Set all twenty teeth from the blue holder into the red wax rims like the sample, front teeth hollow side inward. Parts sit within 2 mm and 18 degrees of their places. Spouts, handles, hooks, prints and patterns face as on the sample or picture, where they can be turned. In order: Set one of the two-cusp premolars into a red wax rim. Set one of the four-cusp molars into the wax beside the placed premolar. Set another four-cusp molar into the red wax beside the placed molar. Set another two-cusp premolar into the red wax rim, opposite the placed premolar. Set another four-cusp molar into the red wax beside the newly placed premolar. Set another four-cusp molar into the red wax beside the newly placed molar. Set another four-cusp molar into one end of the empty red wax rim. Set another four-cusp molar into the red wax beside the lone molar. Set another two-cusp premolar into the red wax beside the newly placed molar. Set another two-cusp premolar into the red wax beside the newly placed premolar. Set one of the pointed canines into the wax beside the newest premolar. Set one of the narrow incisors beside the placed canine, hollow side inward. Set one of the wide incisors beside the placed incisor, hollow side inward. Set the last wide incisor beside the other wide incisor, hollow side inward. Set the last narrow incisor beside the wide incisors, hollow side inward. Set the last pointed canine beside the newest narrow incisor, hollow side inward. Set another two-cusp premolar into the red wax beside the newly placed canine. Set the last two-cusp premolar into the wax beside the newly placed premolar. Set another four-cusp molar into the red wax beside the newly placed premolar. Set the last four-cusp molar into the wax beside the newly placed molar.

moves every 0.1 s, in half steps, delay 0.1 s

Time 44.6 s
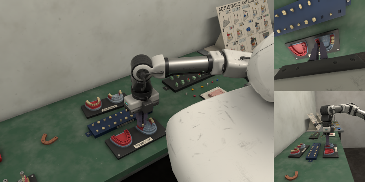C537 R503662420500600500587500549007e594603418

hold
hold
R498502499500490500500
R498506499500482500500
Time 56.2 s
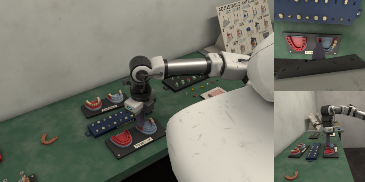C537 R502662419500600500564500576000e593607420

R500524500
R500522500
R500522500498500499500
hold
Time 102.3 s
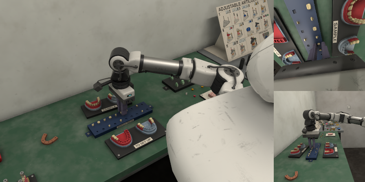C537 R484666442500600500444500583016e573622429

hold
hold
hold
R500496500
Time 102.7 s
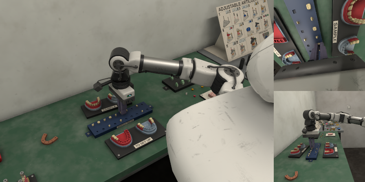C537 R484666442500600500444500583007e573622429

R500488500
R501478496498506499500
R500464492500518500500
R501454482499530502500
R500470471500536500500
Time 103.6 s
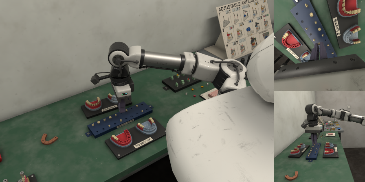C537 R484658433500600500474500596006e574616428

R499498444498538499500
R499500444498538499500
R499500444500538500500
R499500444500538500500
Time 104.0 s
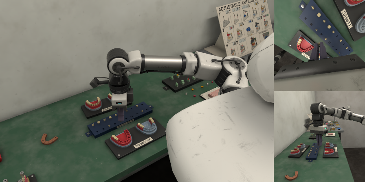C537 R484658422500600500501500600006e574613427

R499502444500538500500
R499504444498538499500
R500504448498538499500
R501502454500538500500
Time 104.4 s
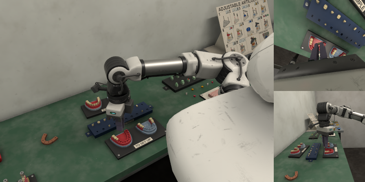C537 R484658410500600500528500596006e573608426

R500504465500536500500
R500508477500534500500e496494499
R501510488498526499500
R499506496
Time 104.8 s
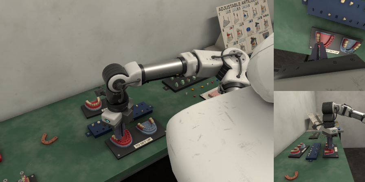C537 R484659402500600500552500586006e572605425

hold
hold
hold
R500508500
R500514500
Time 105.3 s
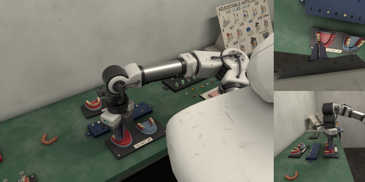C537 R484660402500600500556500583006e572605425

R500516500
R500512500
R500510500
R500512500
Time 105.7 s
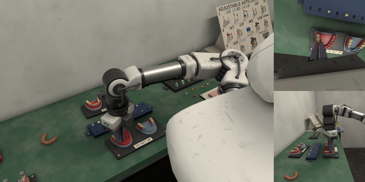C537 R484663402501600500556500583006e572606426

R500516500
R500520500
R500520500500500500500
hold
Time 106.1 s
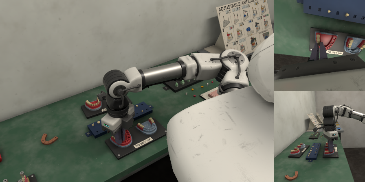C537 R484664402500600500556500583006e572607426

hold
R500510500
R500502500498500499510
R500500500
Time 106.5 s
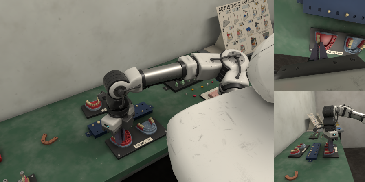C537 R484664402500600501556500583006e572607426

hold
hold
R500498500
R500490500
R500480500500498500500
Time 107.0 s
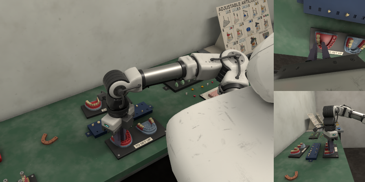C537 R484663402500600500556500583016e572607426

R501476504500488500500
R499478510500476500500
R499486518500468500500
R499492525500464500500
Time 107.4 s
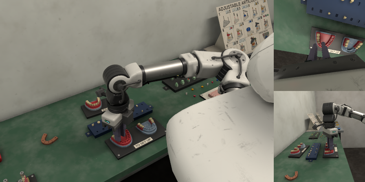C537 R484659403500600500549500587016e573606426

R501496532500462500500
R502498538500462500500
R501498542500462500500
R501500540500462500500
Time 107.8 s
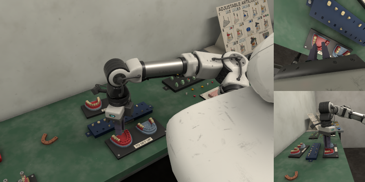C537 R484658409500600500524500597016e573609426

R501500540500462500500
R501500540502462501500
R499500539502462501500
R501502542500462500500
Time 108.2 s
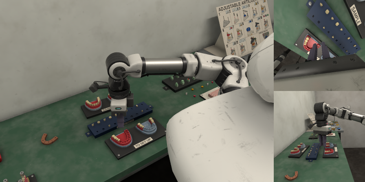C537 R485658417500600499497501600016e574613427

R501504542500462500500
R499506539500462500500
R500512535500462500500
R500518529501462498500e504506501
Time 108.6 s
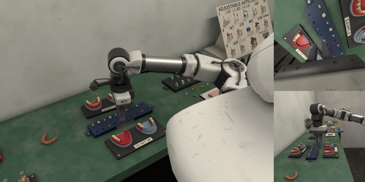C537 R485658426500600499470501595016e574616428

R500524521502464501500e505492497
R501524513502470501500e507494498
R500524506500482500500
R499522502
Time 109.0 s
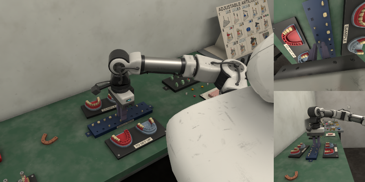C537 R485663431500600500447500585016e575616428

R500516500
R501510498
hold
R500502500
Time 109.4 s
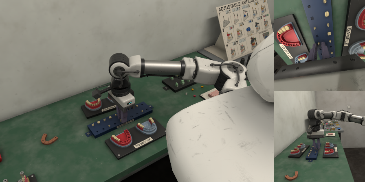C537 R485666431500600499445501583016e575618428

hold
hold
R500500500500500500484
hold
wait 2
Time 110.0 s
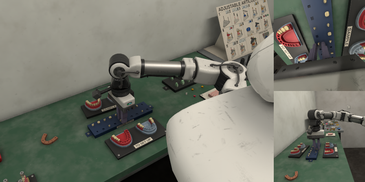C537 R485667431500600500445500583009e575618428

hold
hold
R500498500
R500490500
R501480498500506500500
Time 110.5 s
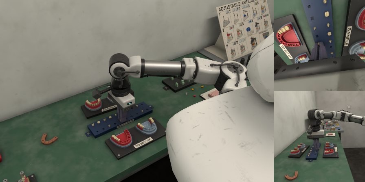C537 R485666431500600500445500583005e575618428

R500472492500518500500
R501470484500530500500
R501470473500536500500
R502476463500538500500
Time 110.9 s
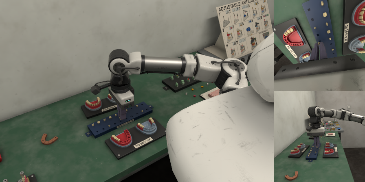C537 R485661429500600500455500589005e575615428

R502486457500538500500
R502494455500538500500
R503498453500538500500
R503500453500538500500
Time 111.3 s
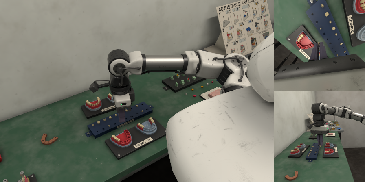C537 R485658421500600500481500598005e576610426

R502502451498538499500
R501502452498540499500
R501502452500540500500
R502502455500538500500
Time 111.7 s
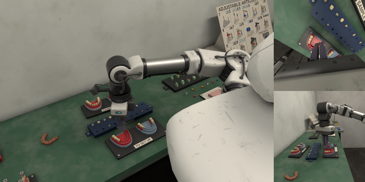C537 R486658411500600500509500600005e575606425

R503504459500538500500
R503506468500538500500
R500510479500534500500e496500501
R499510487498524499500e496516507
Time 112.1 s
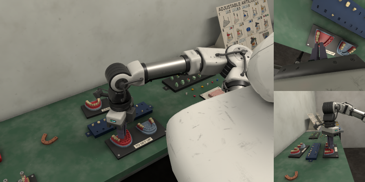C537 R486659403500600500536499593005e575601423

R499506496498512499500e498512506
hold
R500500500
hold
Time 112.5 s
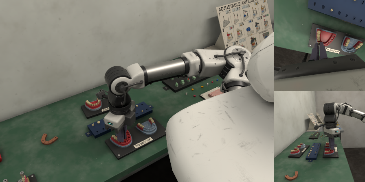C537 R486660401500600500546500589005e574603424

R500504500
R500512500
R501516498
R501514498
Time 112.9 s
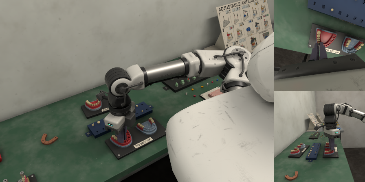C537 R486662401500600500546500589005e574603424

R500510500
R500510500
R500516500
R500520500
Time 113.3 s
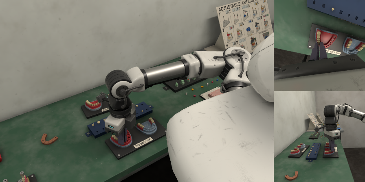C537 R486663401500600500546500589005e574604425

R500522500
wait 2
R500528500498500499500
R500532500
hold
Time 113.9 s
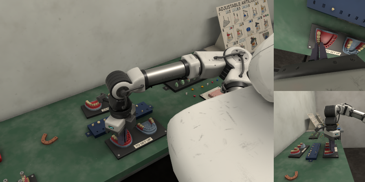C537 R486663401500600501546499589005e574604425

hold
R500516500
R500504500497500497511
R500502500
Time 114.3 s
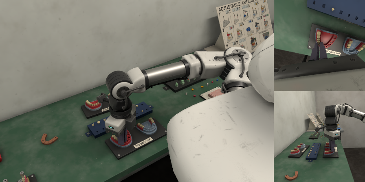C537 R486663401500600501546500589005e574604425

hold
R500500500
hold
hold
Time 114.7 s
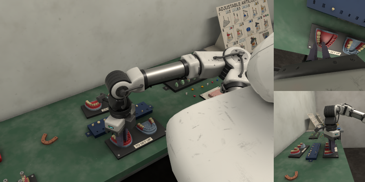C537 R486663401500600500546500589016e574604425

hold
R500490500
R500480500500498500500
R499476504502488501500
R495480509500476500500
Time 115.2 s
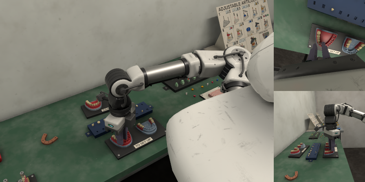C537 R486661401500600500545500589016e574603424

R491488518500466500500
R487494525500462500500
R485496531500462500500
R482498534500462500500
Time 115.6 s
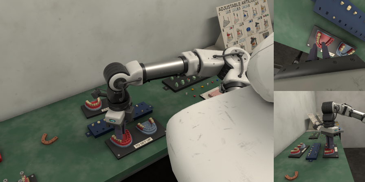C537 R485658404500600500525500597016e573605425

R481498536500462500500
R481500538500462500500
R483500537500462500500
R483502537500460500500
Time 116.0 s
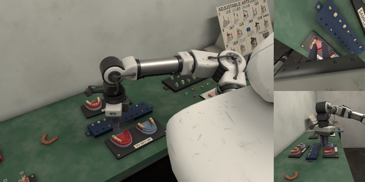C537 R481658412500600500498500600016e570608427

R481504536500460500500
R481508536502462501500
R484512535502462501500
R485518529499462502500
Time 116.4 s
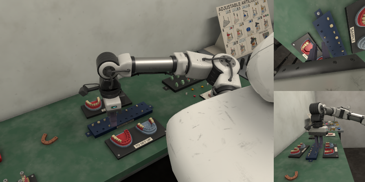C537 R477659419500600500470500595016e567612428

R488524521500464500500
R492526512500470500500e492526506
R498524506500482500500
R499522502
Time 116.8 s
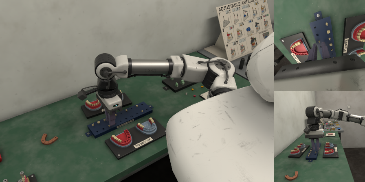C537 R475663424500600500447501585016e565616429

R500516500
R500510500
hold
hold
